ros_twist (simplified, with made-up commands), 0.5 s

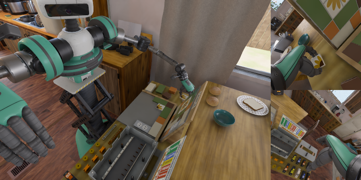R 409 -435 1291, 0 0 -100, 100 0 0, 96, tips 15 -12 123, 21 106 124, 4 106 125, -13 107 122, -28 104 102. L 605 373 847, -1 1 -100, -96 29 1, 47, tips 15 -16 124, 23 -78 125, 7 -77 125, -10 -40 61, -21 -40 55. Base. Camera 680 -458 1556, -39 64 -66, 85 53 2

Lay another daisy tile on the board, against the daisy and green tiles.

right_twist: {linear: {x: 0.000, y: 0.000, z: 0.000}, angular: {x: 0.00, y: 0.00, z: 0.00}}
right_gripper: {position: 0.096}
right_thumb: {thumb_x: 0.000, thumb_y: 0.000, thumb_z: 0.000}
right_index: {index_x: 0.000, index_y: 0.000, index_z: 0.000}
right_middle: {middle_x: 0.000, middle_y: 0.000, middle_z: 0.000}
right_ring: {ring_x: 0.000, ring_y: 0.000, ring_z: 0.000}
right_little: {little_x: 0.000, little_y: 0.000, little_z: 0.000}
left_twist: {linear: {x: -0.161, y: -0.131, z: 0.008}, angular: {x: 0.00, y: 0.00, z: -0.72}}
left_gripper: {position: 0.032}
left_thumb: {thumb_x: 0.000, thumb_y: 0.000, thumb_z: 0.000}
left_index: {index_x: 0.000, index_y: 0.000, index_z: 0.000}
left_middle: {middle_x: 0.000, middle_y: 0.000, middle_z: 0.000}
left_ring: {ring_x: 0.000, ring_y: -0.001, ring_z: -0.006}
left_little: {little_x: -0.001, little_y: -0.002, little_z: -0.005}
cmd_vel: {linear: {x: 0.000, y: 0.000}, angular: {z: 0.000}}
